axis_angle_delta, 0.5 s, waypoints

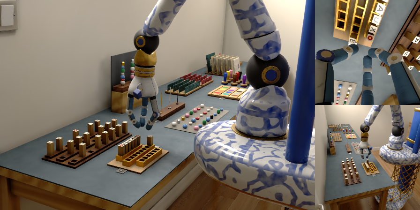R 407 61 84, 3 1 -100, 98 -21 3, 16, tips 0 -28 147, 9 5 147, -8 5 147. Base. Camera -155 1070 482, 43 -86 -28, -89 -46 4

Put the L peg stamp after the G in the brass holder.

position: 4.8 -1.6 0.0; rotation: 0.02 0.04 -1.00 41.5; gripper: 1.6; thumb: 0.0 0.0 0.0; index: -0.1 0.0 -0.1; middle: 0.0 0.0 0.0
base: 0.0 0.0 0.0
